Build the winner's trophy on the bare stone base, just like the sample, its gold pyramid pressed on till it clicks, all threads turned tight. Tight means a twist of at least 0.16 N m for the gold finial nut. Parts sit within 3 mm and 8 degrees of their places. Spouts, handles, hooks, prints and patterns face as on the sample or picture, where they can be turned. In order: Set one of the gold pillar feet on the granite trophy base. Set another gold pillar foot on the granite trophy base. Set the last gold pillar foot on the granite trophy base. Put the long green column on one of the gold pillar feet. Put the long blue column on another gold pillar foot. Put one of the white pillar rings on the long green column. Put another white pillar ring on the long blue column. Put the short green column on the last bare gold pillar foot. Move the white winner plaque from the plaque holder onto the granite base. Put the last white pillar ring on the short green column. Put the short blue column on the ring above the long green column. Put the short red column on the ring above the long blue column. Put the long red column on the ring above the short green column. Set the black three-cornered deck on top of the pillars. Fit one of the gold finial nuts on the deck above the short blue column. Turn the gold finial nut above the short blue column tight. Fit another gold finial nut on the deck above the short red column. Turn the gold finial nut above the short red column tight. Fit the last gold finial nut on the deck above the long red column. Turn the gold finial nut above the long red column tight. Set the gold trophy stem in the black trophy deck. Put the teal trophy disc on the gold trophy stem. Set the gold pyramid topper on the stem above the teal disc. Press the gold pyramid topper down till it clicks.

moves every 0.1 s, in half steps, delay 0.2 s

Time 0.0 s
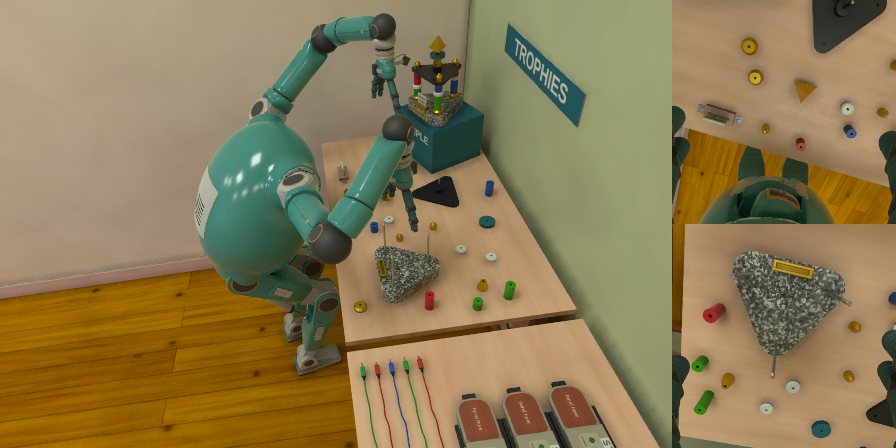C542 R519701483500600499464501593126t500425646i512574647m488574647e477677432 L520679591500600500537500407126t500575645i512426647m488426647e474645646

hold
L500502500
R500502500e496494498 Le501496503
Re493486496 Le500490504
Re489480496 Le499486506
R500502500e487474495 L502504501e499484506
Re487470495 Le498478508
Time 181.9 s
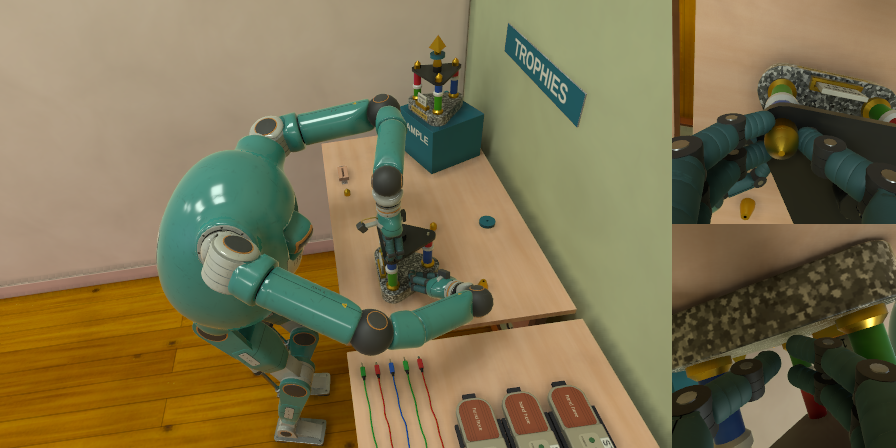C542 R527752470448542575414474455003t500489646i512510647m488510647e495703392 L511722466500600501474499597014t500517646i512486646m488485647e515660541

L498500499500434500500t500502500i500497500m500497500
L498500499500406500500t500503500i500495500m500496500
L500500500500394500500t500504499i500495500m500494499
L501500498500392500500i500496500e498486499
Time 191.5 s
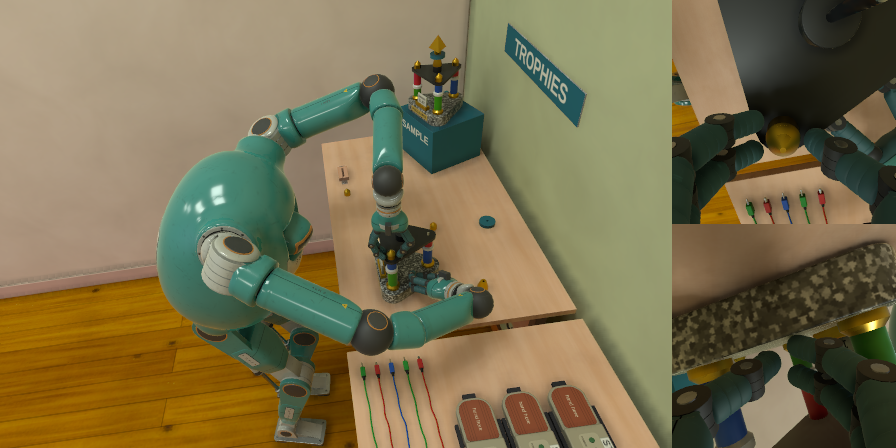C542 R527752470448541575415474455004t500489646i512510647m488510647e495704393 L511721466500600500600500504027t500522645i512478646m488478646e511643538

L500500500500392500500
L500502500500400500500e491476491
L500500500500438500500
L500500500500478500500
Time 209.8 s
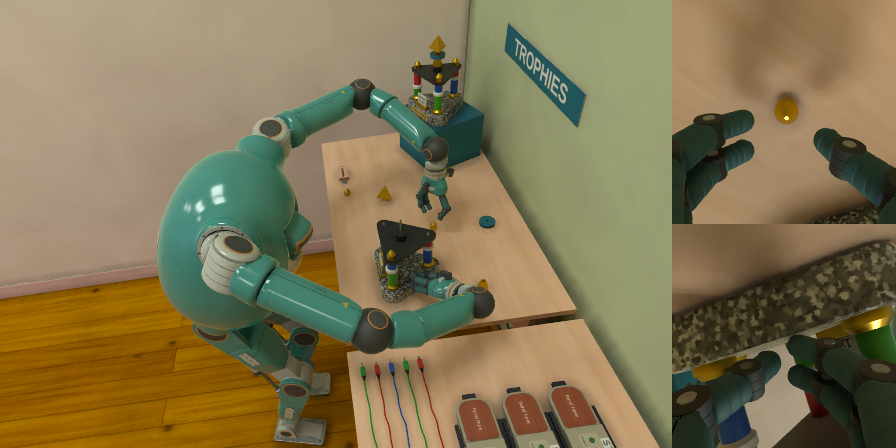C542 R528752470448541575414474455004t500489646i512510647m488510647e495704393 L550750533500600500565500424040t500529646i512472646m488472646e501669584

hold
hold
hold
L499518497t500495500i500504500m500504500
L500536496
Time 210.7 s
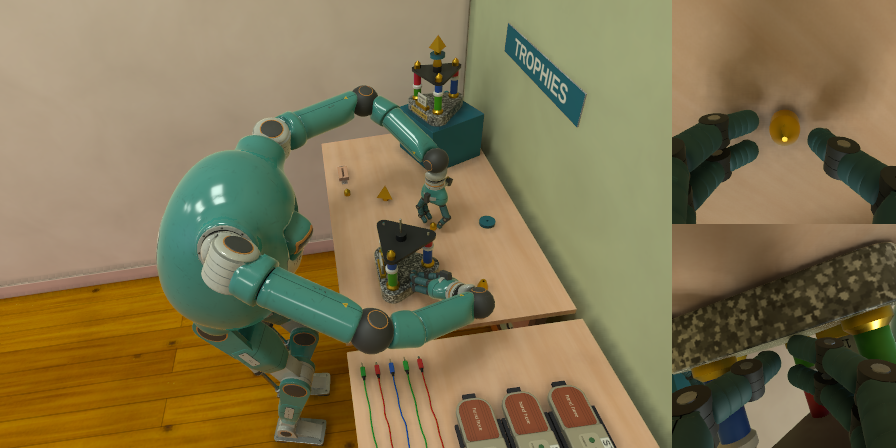C542 R528752470448541575414474455004t500489646i512510647m488510647e495704393 L550759532500600500567500425031t500524646i512476646m488476646e502674582

L500500500500500500500t500495500i500504500m500504500
L500500500t500495500i500504500m500504500
Lt500495500i500504500m500504500
Lt500495500i500504500m500504500
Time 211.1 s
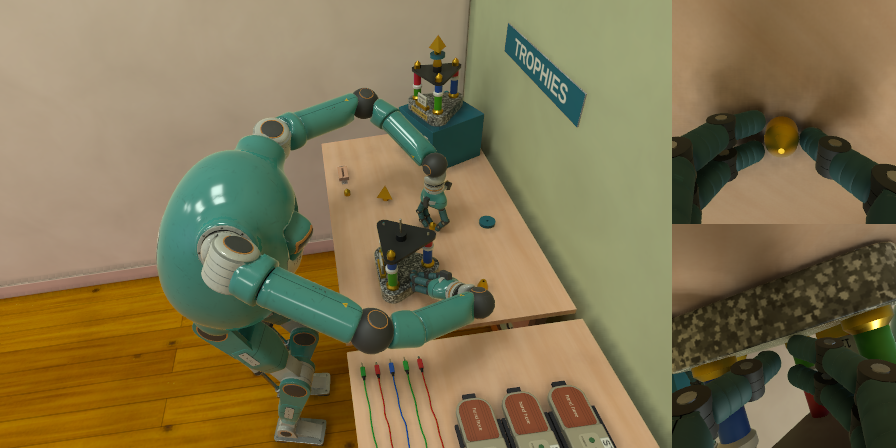C542 R528752470448541575414474455004t500489646i512510647m488510647e495704393 L550761532500600500567500426020t500518646i512481646m488480646e502675582

Lt500499499i500501500m500500501
Lt500494498i500504499m500503499
Lt500489495i500507497m500507497
Lt500486494i500510496m500510496
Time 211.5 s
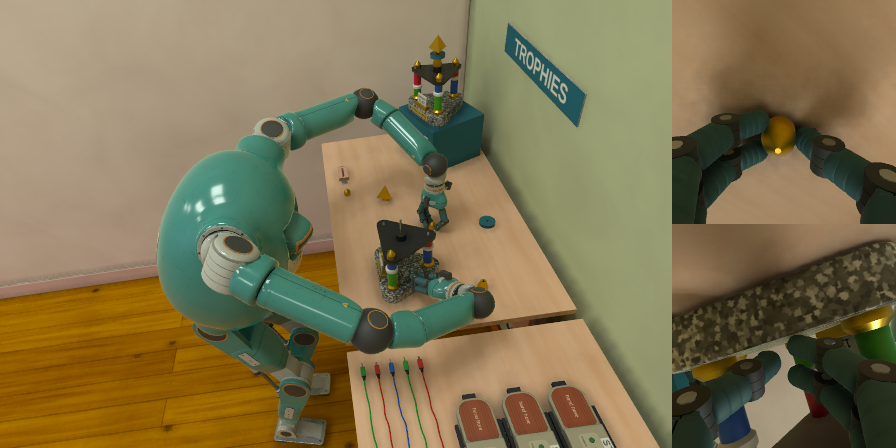C542 R528752470448541575414474455004t500489646i512510647m488510647e495704393 L550761532500600500567500425017t500516646i512482647m488482647e502675582

L500498500
L500482500500496500500i500511497m500510497
L501462498500488500500e498474504
L500440496500470500500e499464502
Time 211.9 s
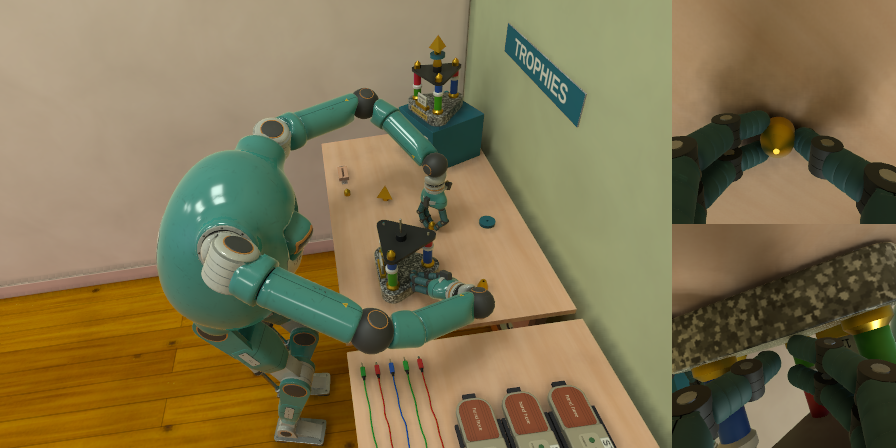C542 R528752470448541575414474455004t500489646i512510647m488510647e495704393 L550759532500600500568500426014t500514645i512483646m488483646e502674583

L497426489500452500500e496460503
L497418480500442500500
L496416470500438500500
L494422460500438500500
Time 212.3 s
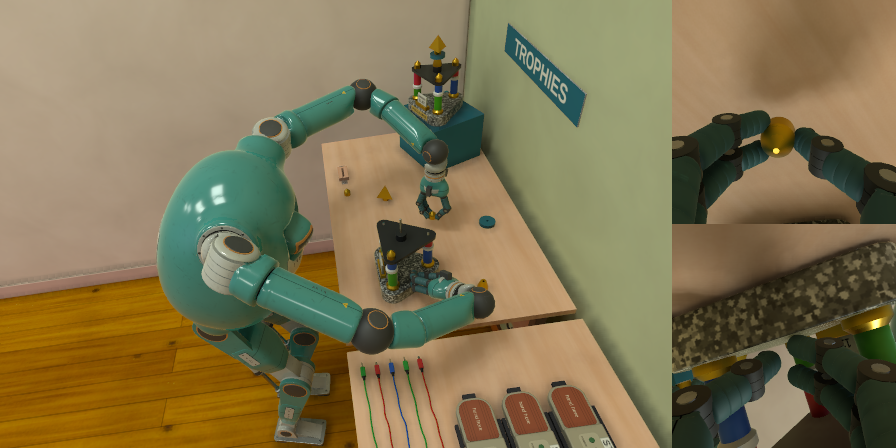C542 R528752470449541575414474455004t500489646i512510647m488510647e495704393 L550744530501600500587499452014t500514645i512483647m488483646e501665583

L491428450500438500500
L490434440502438501500
L489442432502438501500
L488450427500438500500e520468452
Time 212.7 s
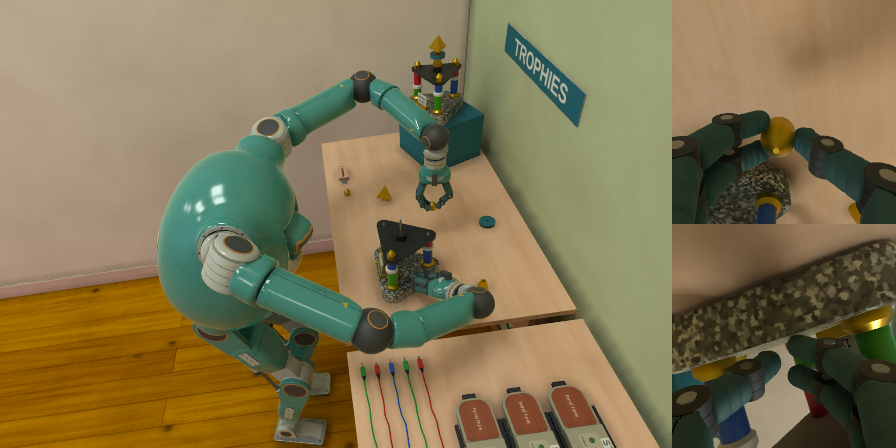C542 R528752470448541575414474455004t500489646i512510647m488510647e495704393 L547728519501600500600499496014t500514645i512483647m488483646e503658578

L488456423500438500500
L487462420499438502500
L485466419499438502500
L486470422500440500500
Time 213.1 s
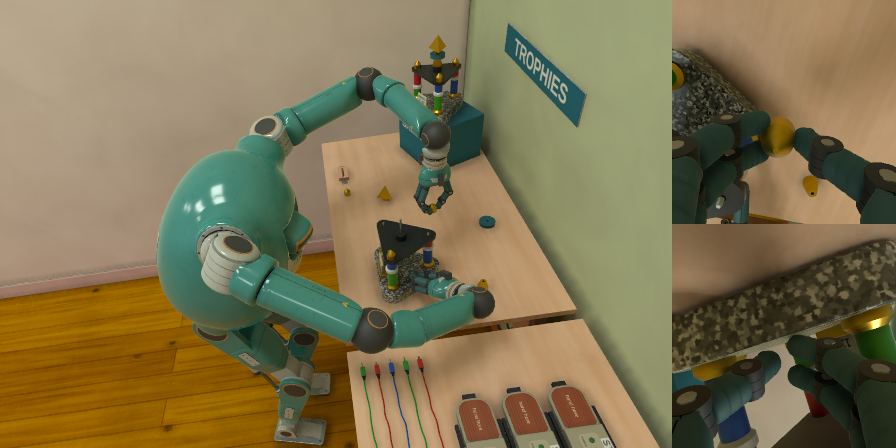C542 R528752470448541575414474455004t500489646i512510647m488510647e495704393 L544718502500600501591500542014t500514645i512483647m488483646e508652567

L488478427500446500500
L491494442498456499500
L493506462498470499500
L498508483500484500500
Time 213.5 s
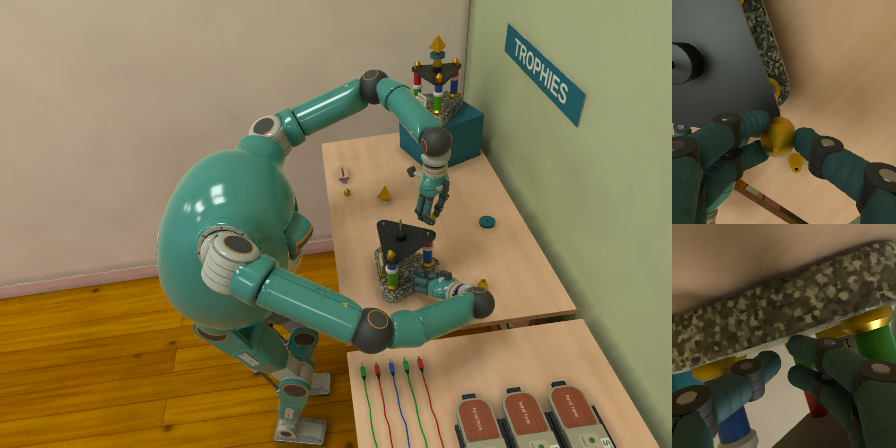C542 R528752470448541575414474455004t500489646i512510647m488510647e495704393 L541713487500600500567500574014t500514645i512483647m488483646e511649554

L500502496
hold
hold
L494506503
L486512504
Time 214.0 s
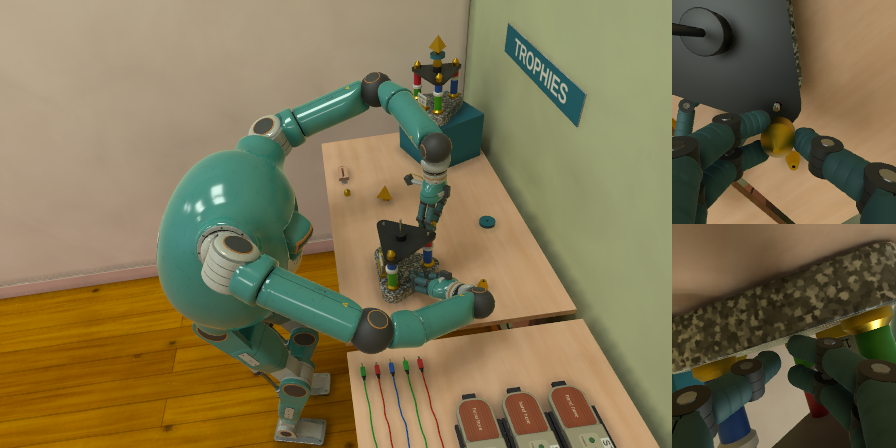C542 R528752470448541575414474455004t500489646i512510647m488510647e495704393 L541714485500600500562500579014t500514645i512483647m488483646e511649552

L489514503
L494514503
L496514503
L500512500
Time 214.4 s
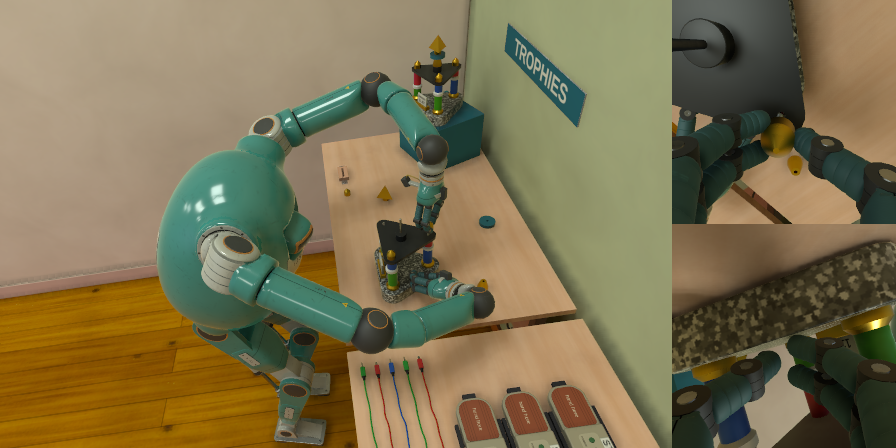C542 R528752470448541575414474455004t500489646i512510647m488510647e495704393 L539716485500600500562500579014t500514645i512483647m488483646e511650554

L500512500
L500512500
L500512500t500489496i500511496
L500510500
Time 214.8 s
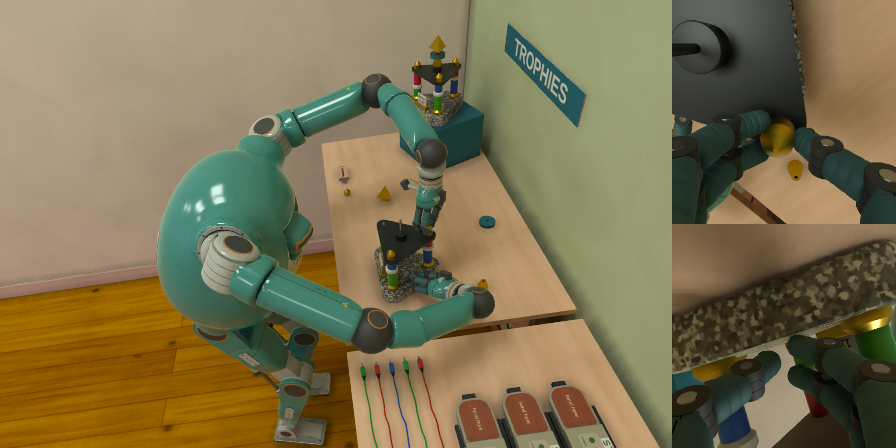C542 R528752470448541575414474455004t500489646i512510647m488510647e495704393 L539719485500600500562500579014t500514645i512483647m488483646e511652554

L500506500
hold
hold
L500502500500516500500t500486494i500512495m500510496
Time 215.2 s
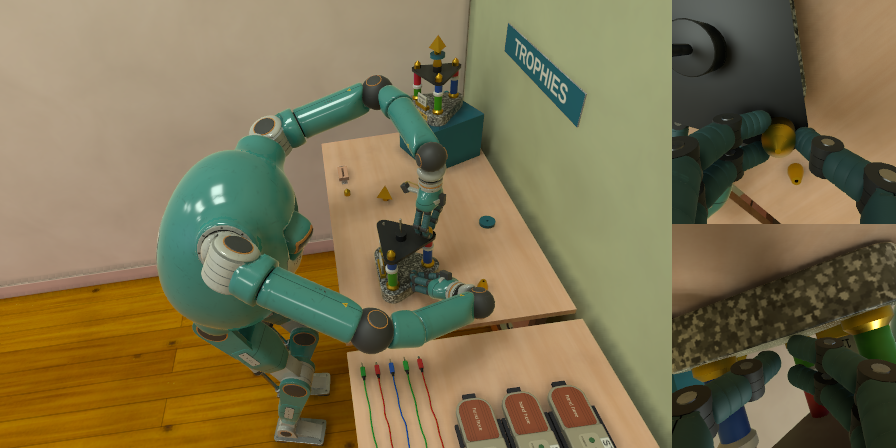C542 R528752470448541575414474455004t500489646i512510647m488510647e495704393 L539721485500600500562500579014t500515646i512483646m488484646e512652554

L500502500500536500500
L500502500500566500500t500485494
L501502498500592500500e501506503
L501502498500604500500
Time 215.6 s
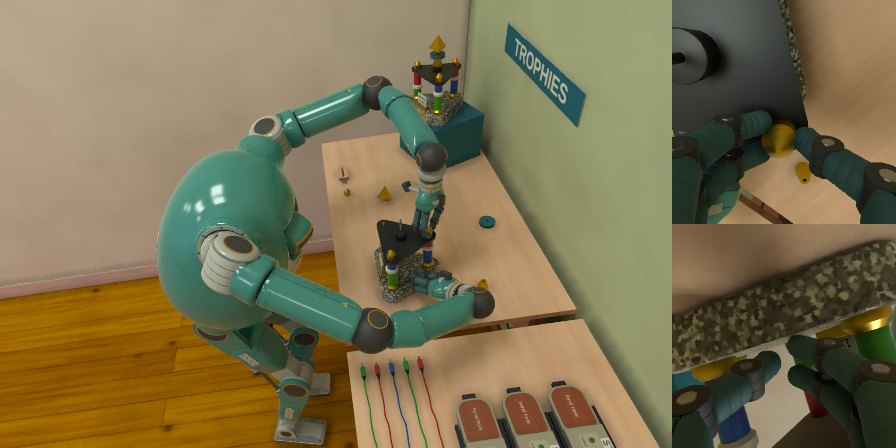C542 R528752470449541575414474455004t500489646i512510647m488510647e495704393 L539721485500600500576500565014t500515646i512484646m488484646e512654554

L501502498500608500500
L501502498500610500500
L498502499500608500500
L498502499499608502500
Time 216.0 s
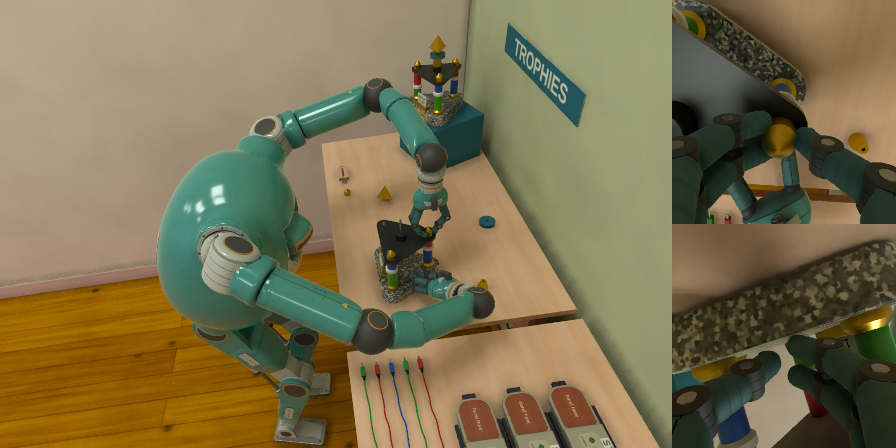C542 R528752470448541575414474455004t500489646i512510647m488510647e495704393 L539721485500600500600500492013t500515646i512484646m488484646e512656554

L498502499499608502500e501504498
L498500499500608500500
L497500501500606500500
L499502502500608500500
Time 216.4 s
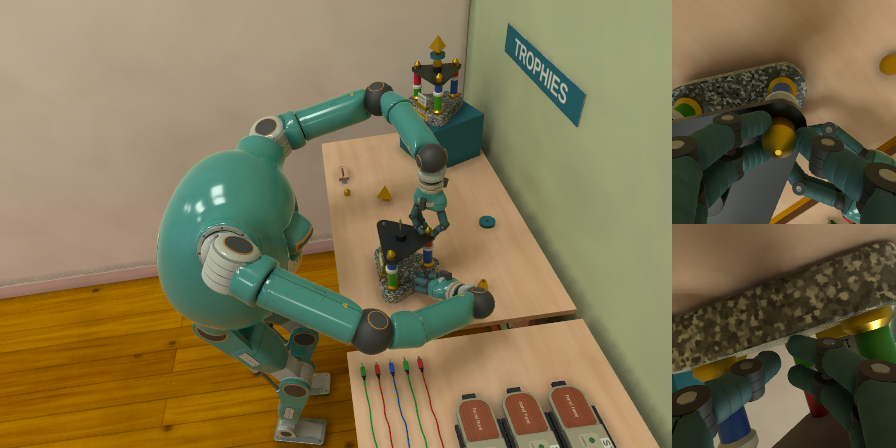C542 R528752470449541575414474455004t500489646i512510647m488510647e495704393 L539721484500600500563500422014t500515646i512484646m488484646e513657554

L499500502500608500500
L499500502500608500500
L499500502499608502500
L499500502499606502500
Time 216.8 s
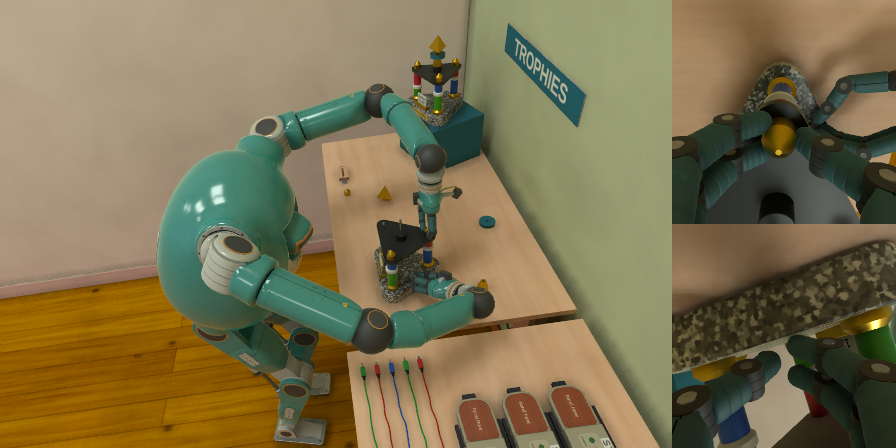C542 R528752470448541575414474455004t500489646i512510647m488510647e495704393 L538721484500600500486500401014t500515646i512484646m488484646e513660554

L499500502500608500500
L501500503498610499500e500502504
L501500503500608500500
L501500503500606500500
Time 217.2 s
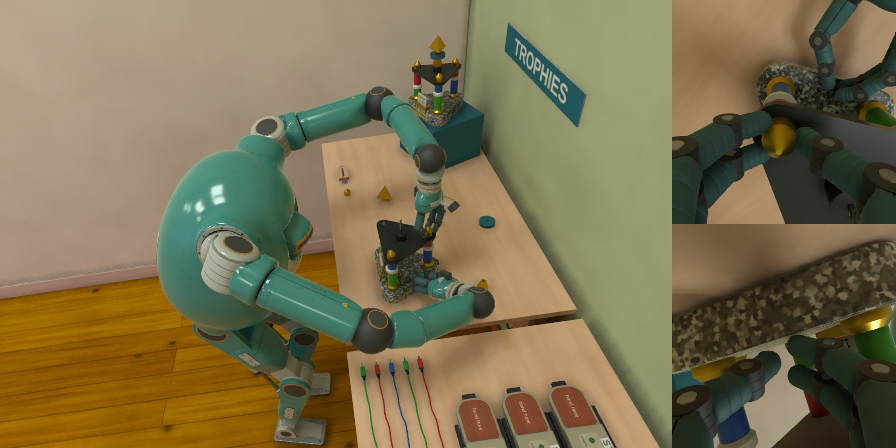C542 R528752470448541575414474455004t500489646i512510647m488510647e495704393 L538721484500600500418500442014t500515646i512484646m488484646e513662555

L501500503500608500500
L501500503499608502500
L502500501499608502500
L502500501500608500500
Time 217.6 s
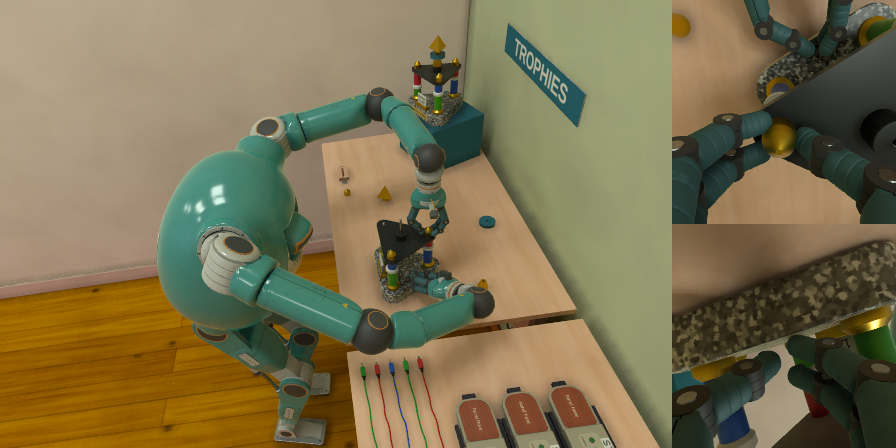C542 R528752470448541575414474455004t500489646i512510647m488510647e495704393 L538721485500600500402500520014t500515646i512484646m488484646e513663555

L502500501498600499500e499500502
L502500501500562500500
L500500500500522500500
hold
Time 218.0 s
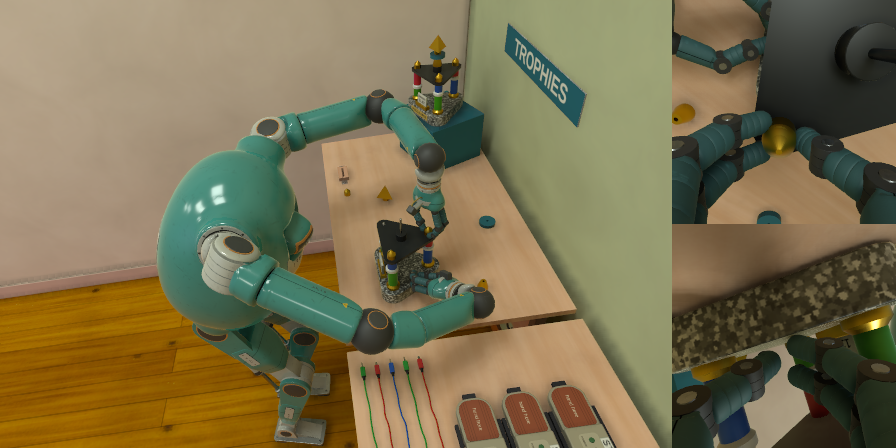C542 R528752470449541575414474455004t500489646i512510647m488510647e495703393 L538721486500600500441500581014t500515646i512484646m488484646e513664556

hold
R500506500 L501500498500496500500t500489495i500508497m500507497
R500510500 L501500498500490500500t500496498i500503499m500502499
L501500498500480500500t500501500i500499500m500499500
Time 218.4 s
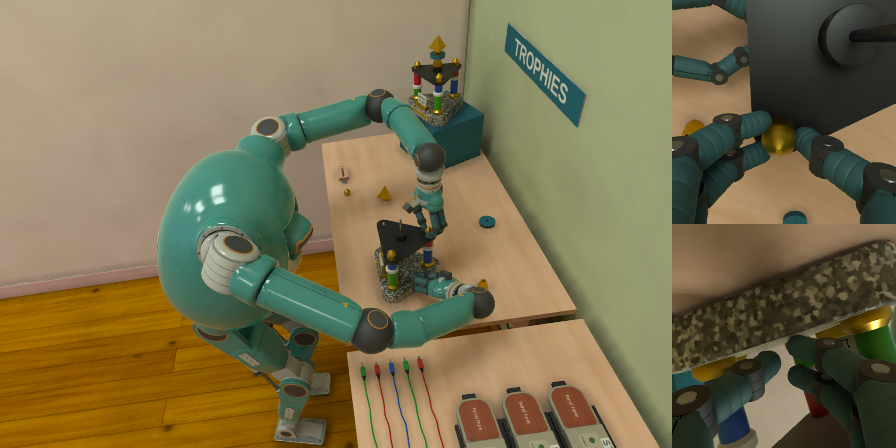C542 R528752470448541575414474455004t500489646i512510647m488510647e495704394 L538721486500600500445500583014t500515646i512484646m488484646e513664556

Ri500499500 L500500500500464500500t500502500i500498500m500498500
L498500499500434500500t500503500i500496500m500497500
L499500497500406500500t500504500i500495500m500496500
Ri500498500 L499500497500392500500t500506499i500495500m500495500
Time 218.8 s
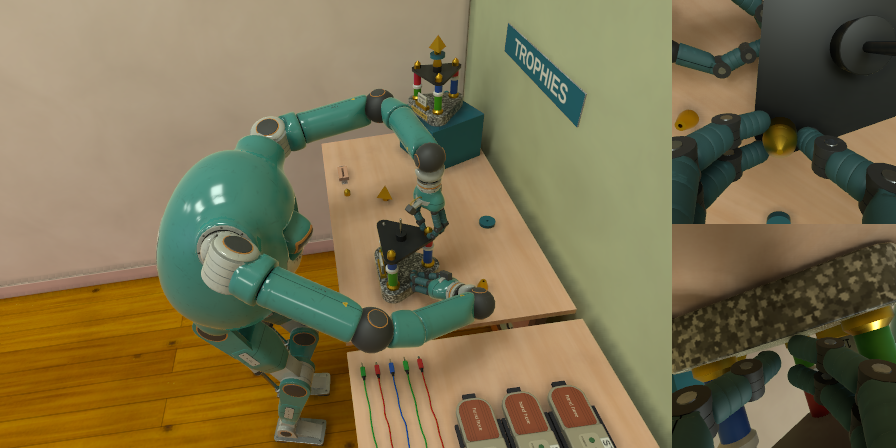C542 R528752470448540576414474455004t500489646i512511647m488510647e495704394 L538721485500600500428500569018t500517646i512482646m488482646e513664556

L501500498500390500500t500504500i500498501m500497501e499488497
L501500498500390500500t500502500i500500501m500500501
L504498497501390498500m500501500
L501500498502392501500i500501500m500501500
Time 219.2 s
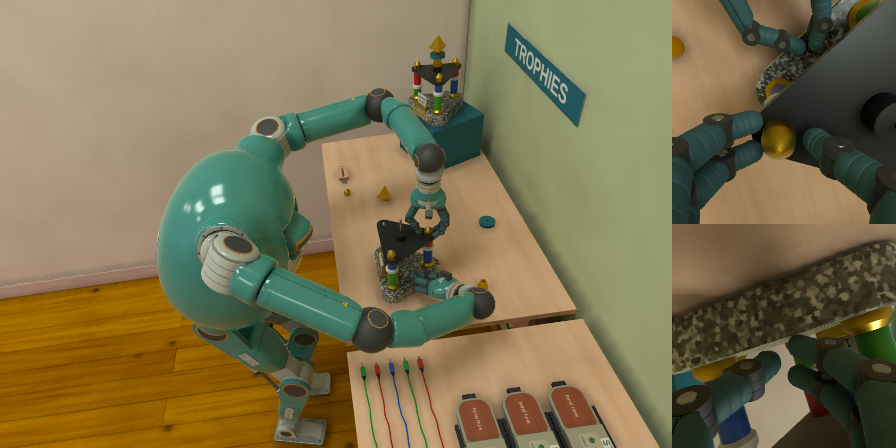C542 R528752470448540576414474455004t500489646i512511647m488510647e495704394 L538721485500600500400500495028t500523645i512477646m488477647e513662555

Ri500498500 L501500498500392500500
L503500499500392500500
L504500500500392500500e499484497
L504500500501390498500
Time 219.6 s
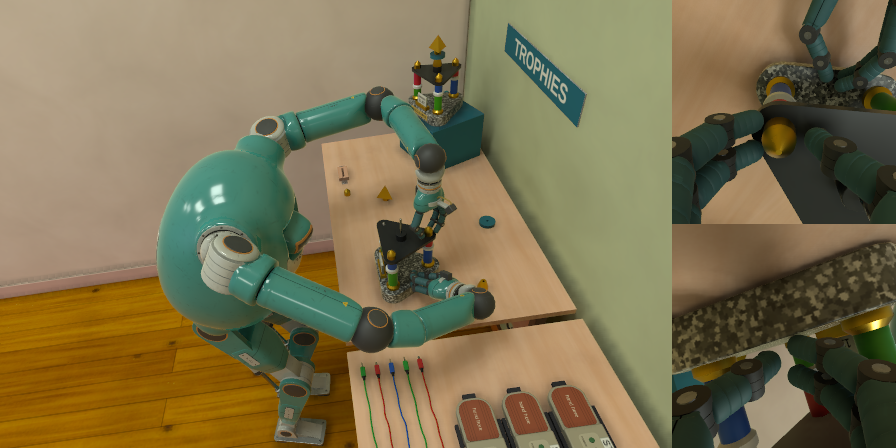C542 R528752470448540575414474455004t500489646i512511647m488510647e495704394 L538721484500600500435500424027t500523646i512478647m488478647e513661555

L502498501501390498500
Ri500497500 L502498501500390500500
L502500501500390500500
L502500501500392500500
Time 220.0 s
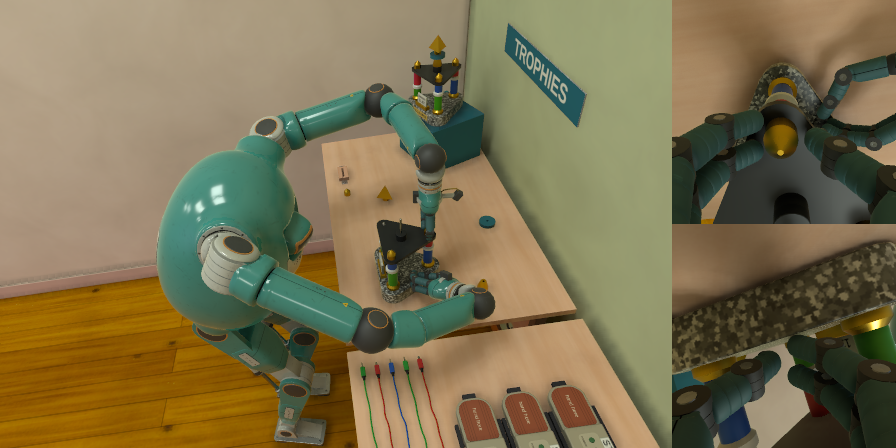C542 R528752470448540576414474455004t500489646i512511647m488510647e495704394 L538721484500600500513500401027t500523646i512478647m488478647e513658554

L502500501500392500500
L504500502500390500500e498488499
L501500503500390500500
Ri500497499 L501500503500390500500
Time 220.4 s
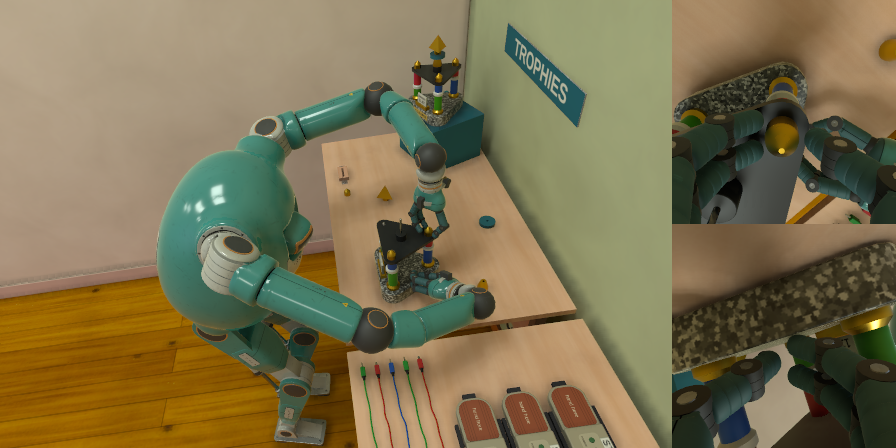C542 R528752470448540575414474455004t500489646i512510647m488510647e495704394 L539721485500600500582500442027t500523646i512478647m488478647e512657554

L499500502502392501500
L499500502502392501500e497484496
L499500502500390500500
L499500502500390500500
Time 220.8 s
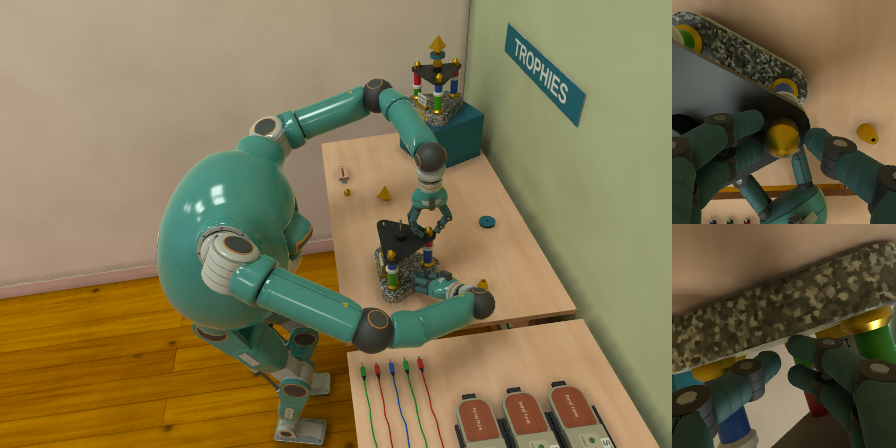C542 R528752470448540575415474455004t500489646i512510647m488510647e495704394 L538721485500600500598500521027t500523646i512478647m488478647e512654554

L500500500500392500500
L500500500501392498500
L500500500500398500500e497482494
L500500500500436500500
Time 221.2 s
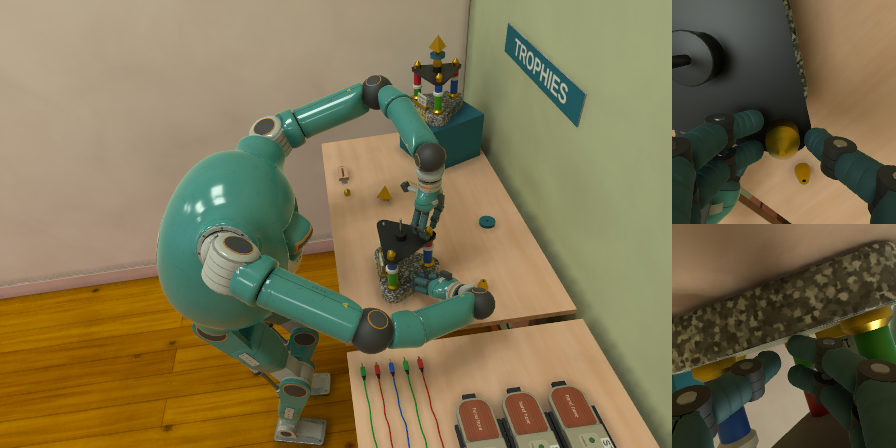C542 R528752470448540575414474455004t500489646i512510647m488510647e495704394 L538721485500600500551500586027t500523646i512478647m488478647e511652554

L500500500500478500500
hold
Ri500497499
L502500501t500495500i500505500m500504500
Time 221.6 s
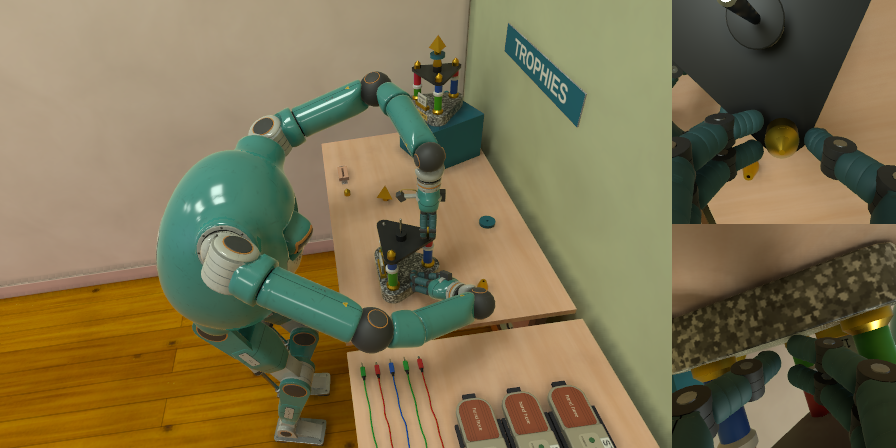C542 R528752470448540575415474455004t500489646i512510647m488510647e495704394 L538721485500600500514500599027t500523646i512478647m488478647e511650553

L502500501500502500500m500505500
L502500501500504500500t500495500i500505500m500505500
L500500500500506500500t500495500i500506500m500505500
L500500500500510500500t500499500i500505500m500501500
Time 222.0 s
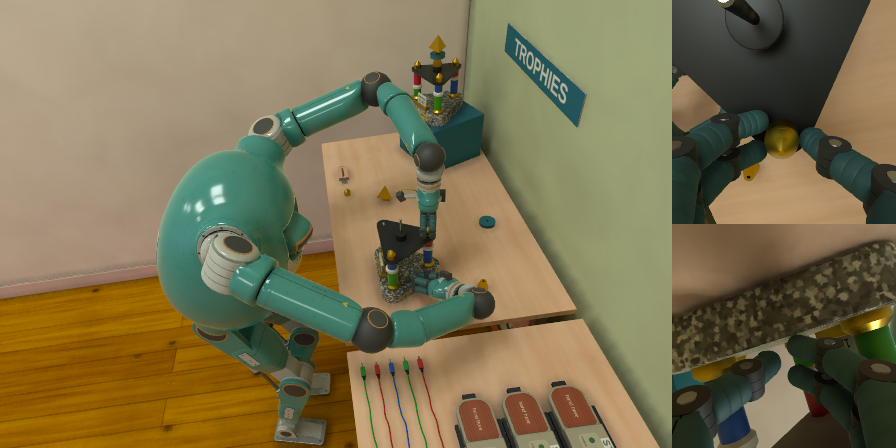C542 R528752470448540575415474455004t500489646i512510647m488510647e495704394 L538721485500600500516500599019t500519646i512483647m488482647e511650554

L502502501500520500500i500506500
L502502501500532500500t500496499i500502499m500503499
Ri500496499 L502500501500562500500t500490496i500506497m500508497
L503500499500594500500t500485494i500509496m500512496
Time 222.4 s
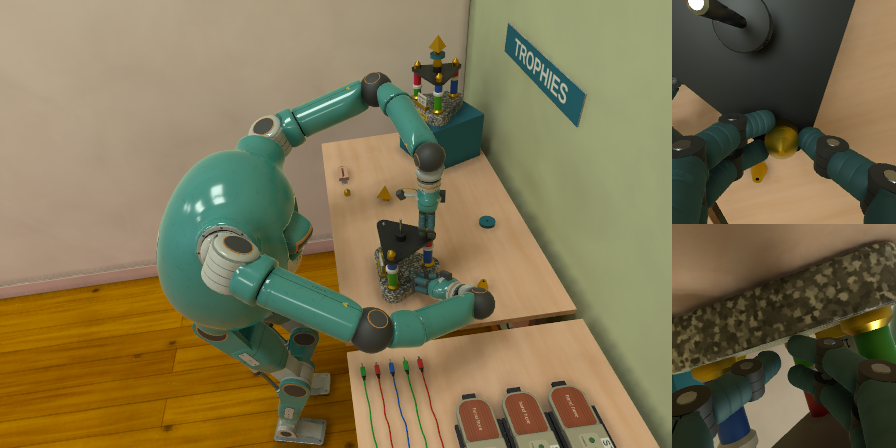C542 R528752470448540575414474455004t500489646i512510646m488510647e495704394 L538721485500600500531500595016t500518646i512486647m488483647e511650554

L503502499500608500500t500488495i500508497m500509497
L501500498500608500500t500488495i500508497m500510497
L501500498500608500500t500486495i500509497
L501500498501610503500t500485494i500510496m500512496
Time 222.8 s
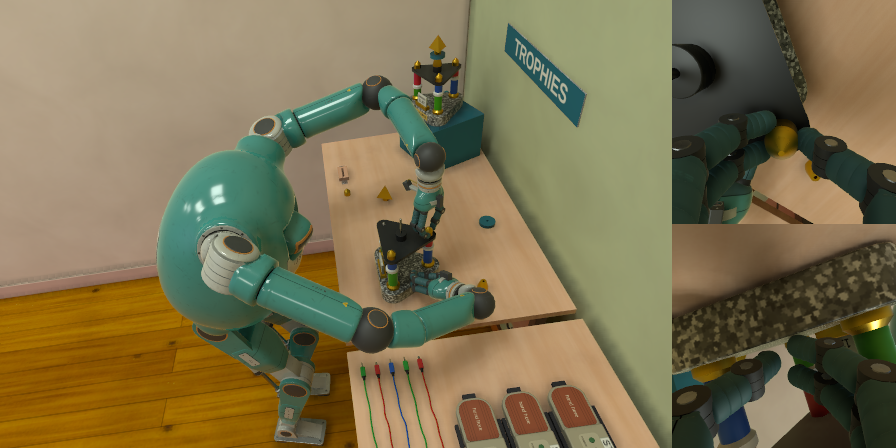C542 R528752470448540575415474455004t500489646i512510647m488510647e495704394 L538721485501600500588499548014t500517645i512487646m488484647e512654555

L501500498500610500500t500484494i500511496
L499500497500610500500e502504496
L499500497500610500500
L499500497499610502500
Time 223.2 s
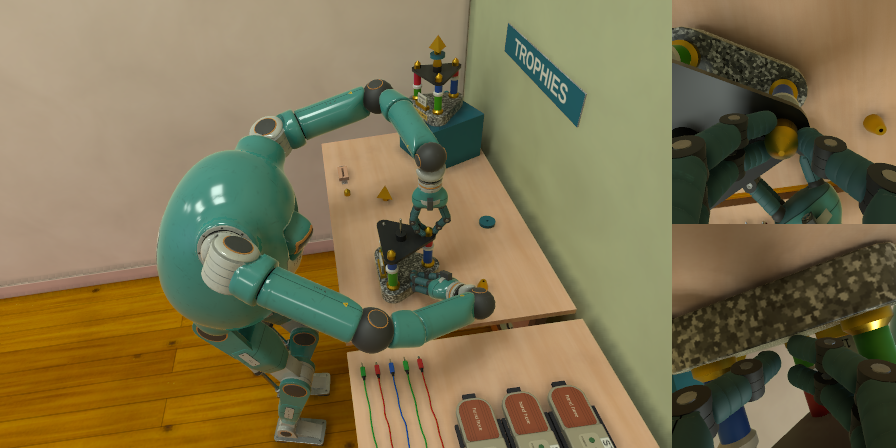C542 R528752470448540575415474455004t500489646i512510647m488510647e495704394 L539721485500600500595500468013t500517646i512487646m488485647e512656554

L499500497499610502500
L497500496500608500500
L496500498500608500500
L496500498500610500500
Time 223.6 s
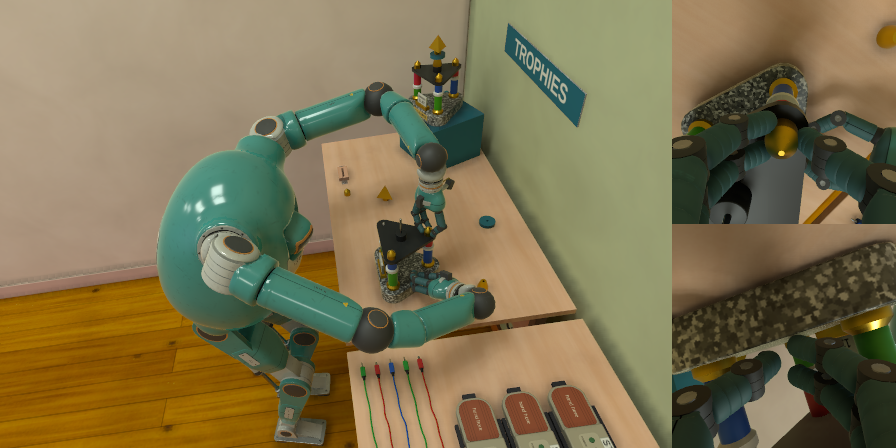C542 R528752470448540575415474455004t500489646i512510647m488510647e495704394 L539721485500600500541500409013t500516646i512487647m488484647e513659554

Ri500495499 L496500498499612502500
L496500500499610502500e500502500
L497500501500608500500
L497500501500610500500
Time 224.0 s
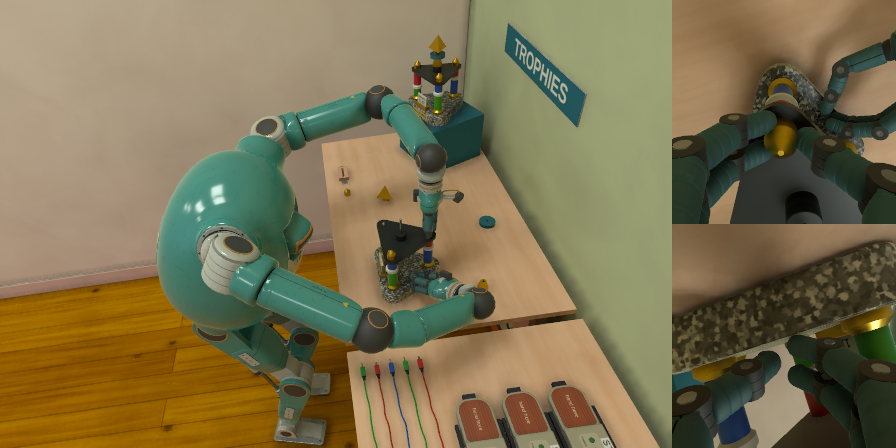C542 R528752470448540575415474455004t500489646i512510647m488510647e495704394 L538721484500600500460500408013t500516646i512487647m488484647e513660554

L496500503499610502500
L498500504499610502500
L498502504500608500500
L498502504500610500500
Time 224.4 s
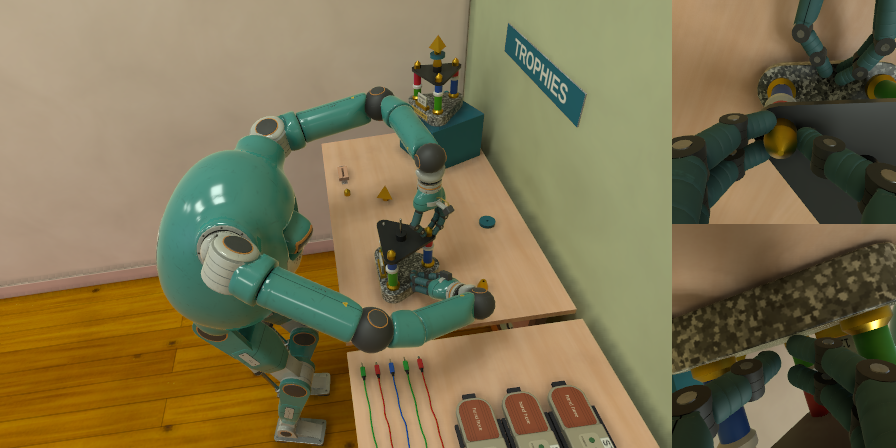C542 R528752470448540575415474455004t500489646i512510647m488510647e495704394 L538721484500600500405500468013t500516646i512487647m488484647e513662555

L499500502500608500500
L501500503499608502500e501498498
L501502503499610502500
L501500503500602500500
